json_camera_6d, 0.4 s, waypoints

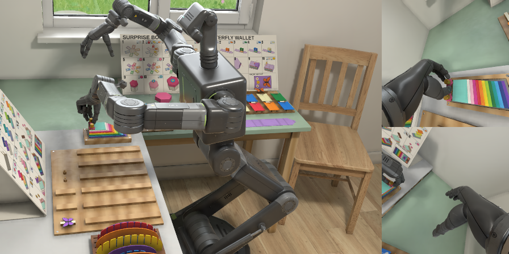R -389 -304 2054, -10 86 50, -94 8 -33, 96, tips 15 -12 123, 21 106 124, 4 106 125, -13 107 122, -28 104 102. L -396 -31 1948, -10 86 50, 66 43 -61, 18, tips 15 -30 124, 24 -64 125, 6 -64 126, -10 -40 60, -22 -40 53. Base. Camera 1060, 10 -86 -50
{"right": {"position": [-0.389, -0.304, 2.054], "rotation": [0.327, 0.502, -0.801, -0.940, 0.085, -0.330], "gripper": 0.096, "thumb": [0.015, -0.012, 0.123], "index": [0.021, 0.106, 0.124], "middle": [0.004, 0.106, 0.125], "ring": [-0.013, 0.107, 0.122], "little": [-0.028, 0.104, 0.102]}, "left": {"position": [-0.396, -0.031, 1.948], "rotation": [0.742, -0.271, 0.613, 0.663, 0.428, -0.614], "gripper": 0.018, "thumb": [0.015, -0.030, 0.124], "index": [0.024, -0.064, 0.125], "middle": [0.006, -0.064, 0.126], "ring": [-0.010, -0.040, 0.060], "little": [-0.022, -0.040, 0.053]}, "base": [0.000, 0.000, 0.000]}

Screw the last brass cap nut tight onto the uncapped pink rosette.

{"right": {"position": [-0.389, -0.304, 2.055], "rotation": [0.327, 0.503, -0.800, -0.940, 0.084, -0.331], "gripper": 0.096, "thumb": [0.015, -0.012, 0.123], "index": [0.021, 0.106, 0.124], "middle": [0.004, 0.106, 0.125], "ring": [-0.013, 0.107, 0.122], "little": [-0.028, 0.104, 0.102]}, "left": {"position": [-0.396, -0.032, 1.949], "rotation": [0.058, -0.499, 0.865, 0.994, 0.113, -0.001], "gripper": 0.018, "thumb": [0.015, -0.031, 0.124], "index": [0.024, -0.062, 0.125], "middle": [0.006, -0.061, 0.125], "ring": [-0.010, -0.040, 0.065], "little": [-0.021, -0.039, 0.059]}, "base": [0.000, 0.001, 0.000]}
